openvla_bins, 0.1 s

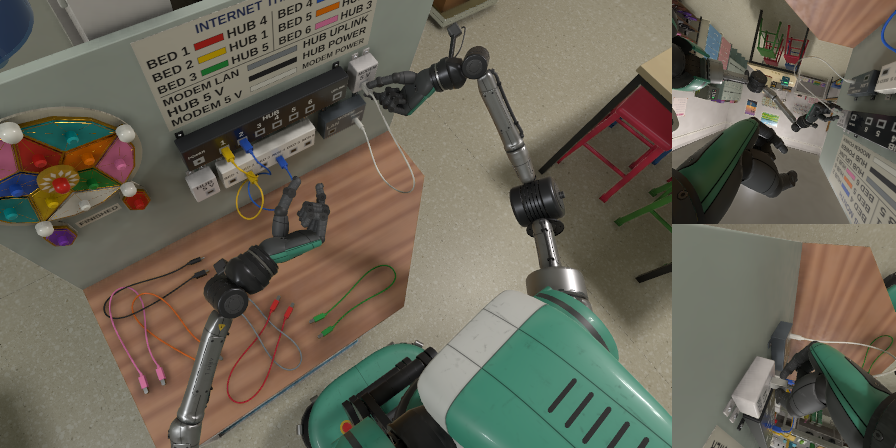R 78 -299 950, -100 -2 -5, -5 37 93, 5, tips 13 35 123, 15 66 126, 7 45 64, -10 43 56, -22 41 51. L -48 -61 733, 22 -98 0, -84 -19 -51, 17, tips 15 -25 125, 15 -69 126, 7 -43 74, -10 -41 66, -22 -39 59. Base. Camera 1099, 9 -39 -92

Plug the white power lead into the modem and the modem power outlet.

128 128 128 128 128 128 32 128 128 128 128 127 127 128 127 129 128 128 129 128 128 129 128 128 128 128 128 128 44 128 128 128 128 128 128 128 128 128 128 128 128 128 128 128 128 128 128
